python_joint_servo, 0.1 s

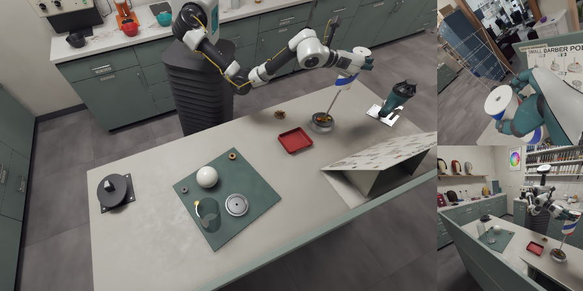R joints 54 10 90 35 -74 60, 697 -179 385, 40 84 -38, 90 -43 0, 53, tips 15 11 125, 24 79 125, 7 79 125, -10 43 56, -22 41 51. Torso joints 370. Base. Camera 470 -988 841, -22 52 -82, 94 34 -4
arm.servo_j([0.945, 0.174, 1.575, 0.614, -1.288, 1.056])
arm.gripper.move(0.053)
arm.move_thumb(0.015, 0.011, 0.125)
arm.move_index(0.024, 0.079, 0.125)
arm.move_middle(0.007, 0.079, 0.125)
arm.move_ring(-0.010, 0.043, 0.056)
arm.move_little(-0.022, 0.041, 0.051)
torso.move(0.370)
base.move(0.000, 0.000, 0.000)

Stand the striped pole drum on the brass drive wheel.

arm.servo_j([0.934, 0.173, 1.578, 0.614, -1.280, 1.053])
arm.gripper.move(0.039)
arm.move_thumb(0.017, 0.030, 0.123)
arm.move_index(0.023, 0.071, 0.125)
arm.move_middle(0.006, 0.070, 0.123)
arm.move_ring(-0.010, 0.042, 0.057)
arm.move_little(-0.021, 0.041, 0.052)
